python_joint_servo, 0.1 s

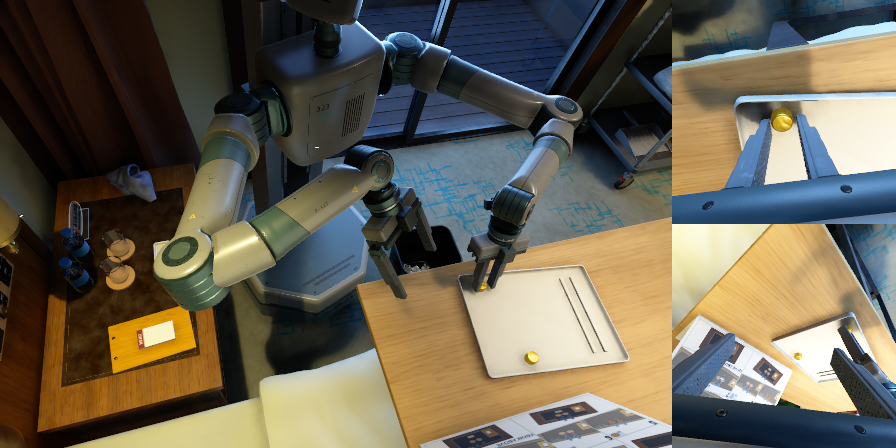R joints 103 42 -78 133 76 -87 71, 558 -114 987, 55 21 -81, -36 93 0, 124. L joints 88 33 -88 106 76 -83 54, 641 106 807, 25 -8 -97, 34 94 1, 33. Torso joints 544. Base. Camera 764 -551 1769, -41 38 -83, 58 81 9
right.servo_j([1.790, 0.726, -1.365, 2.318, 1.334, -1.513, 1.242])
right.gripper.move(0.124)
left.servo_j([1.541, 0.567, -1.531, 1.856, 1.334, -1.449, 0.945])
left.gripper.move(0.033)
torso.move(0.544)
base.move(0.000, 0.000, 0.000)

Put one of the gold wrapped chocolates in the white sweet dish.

right.servo_j([1.789, 0.727, -1.364, 2.318, 1.334, -1.512, 1.242])
left.servo_j([1.541, 0.568, -1.530, 1.856, 1.336, -1.449, 0.941])
left.gripper.move(0.024)
